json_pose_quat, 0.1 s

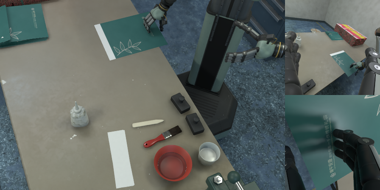R 6 -399 12, 33 -35 -88, 59 -65 48, 84, tips 0 -92 136, 23 10 146, 0 10 146, -23 10 146. L 398 55 494, 6 -100 -7, -96 -7 26, 126, tips 0 76 145, 23 -74 147, 0 -74 147, -23 -74 147. Camera 1350 3 1425, -53 -16 -83, -36 93 5
{"right": {"position": [0.006, -0.399, 0.012], "rotation": [0.228, 0.903, 0.352, 0.092], "gripper": 0.084, "thumb": [0.000, -0.092, 0.136], "index": [0.023, 0.010, 0.146], "middle": [0.000, 0.010, 0.146], "ring": [-0.023, 0.010, 0.146]}, "left": {"position": [0.398, 0.055, 0.494], "rotation": [0.530, 0.593, -0.429, 0.430], "gripper": 0.126, "thumb": [0.000, 0.076, 0.145], "index": [0.023, -0.074, 0.147], "middle": [0.000, -0.074, 0.147], "ring": [-0.023, -0.074, 0.147]}}

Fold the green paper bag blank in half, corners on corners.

{"right": {"position": [0.003, -0.399, 0.007], "rotation": [0.299, 0.882, 0.345, 0.116], "gripper": 0.083, "index": [0.023, 0.010, 0.147], "middle": [0.000, 0.010, 0.147], "ring": [-0.023, 0.010, 0.147]}, "left": {"position": [0.397, 0.054, 0.495], "rotation": [0.529, 0.593, -0.429, 0.430]}}
